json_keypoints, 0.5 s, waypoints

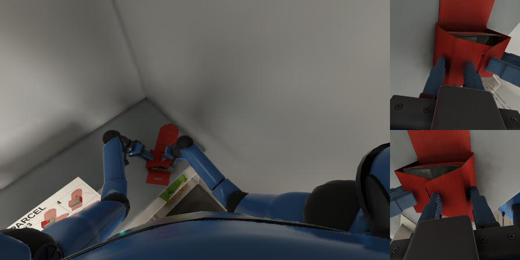R 453 82 917, 11 41 -91, -23 -88 -42, 48. L 480 187 917, -13 -54 -83, -21 -80 55, 32. Base. Camera 99 -9 1753, 53 -7 -85, -14 -99 0
{"right": {"points": [439.8, 32.8, 1026.1, 460.9, 111.3, 931.6, 445.0, 52.0, 903.0]}, "left": {"points": [496.5, 251.7, 1017.2, 474.9, 166.2, 931.8, 486.1, 208.3, 902.8]}, "base": [0.0, 0.0, 0.000]}

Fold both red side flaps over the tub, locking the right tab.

{"right": {"points": [440.4, 34.6, 1022.6, 461.4, 113.2, 928.2, 445.7, 54.3, 899.6]}, "left": {"points": [496.2, 248.0, 1017.0, 475.1, 164.7, 929.6, 485.7, 205.1, 902.7]}, "base": [0.1, 0.0, 0.000]}
